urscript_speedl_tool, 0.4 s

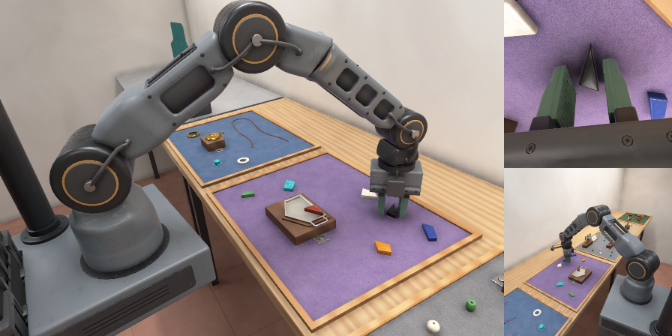R 252 459 611, 0 100 0, 95 0 -30, 30. Base. Camera 477, -5 47 88, 99 11 0

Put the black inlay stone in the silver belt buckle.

speedl(in_tool([0.000, 0.000, 0.000, 0.00, 0.00, 0.00]), a=5)
rq_move(220)
set_base([0.000, 0.000, 0.000])
